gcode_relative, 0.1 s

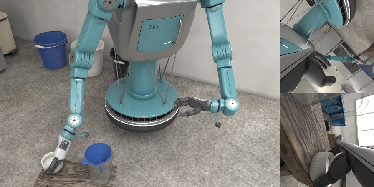R 346 -577 247, -23 -53 -82, 91 -40 1, 82, tips 15 -2 125, 21 97 127, 4 93 125. L 466 -17 485, 17 -98 -3, 98 17 -4, 34, tips 15 -22 125, 21 -71 125, 5 -72 125. Camera 1203 -507 1201, -75 31 -59, 37 93 2

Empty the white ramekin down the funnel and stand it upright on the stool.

T1 G91 G1 X0.3 Y0.7 Z7.0 A0.0 B0.0 C0.0 S66.8
T2 G91 G1 X0.0 Y0.0 Z0.0 A0.0 B0.0 C0.0 S34.4
